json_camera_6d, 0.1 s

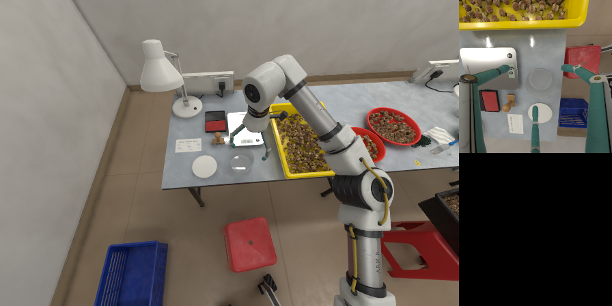R 90 -32 652, 4 44 90, -43 82 -38, 128, tips 0 -70 199, 61 35 200, -61 35 200. Base. Camera 696, 0 -50 -87
{"arm": {"position": [0.090, -0.032, 0.652], "rotation": [0.900, 0.374, -0.224, -0.434, 0.818, -0.379], "gripper": 0.128, "thumb": [0.000, -0.070, 0.199], "index": [0.061, 0.035, 0.200], "middle": [-0.061, 0.035, 0.200]}, "base": [0.000, 0.000, 0.000]}

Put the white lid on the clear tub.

{"arm": {"position": [0.017, -0.023, 0.649], "rotation": [0.900, 0.377, -0.217, -0.435, 0.806, -0.401], "gripper": 0.129, "thumb": [0.000, -0.070, 0.199], "index": [0.061, 0.035, 0.200], "middle": [-0.062, 0.035, 0.200]}, "base": [0.000, 0.000, 0.000]}
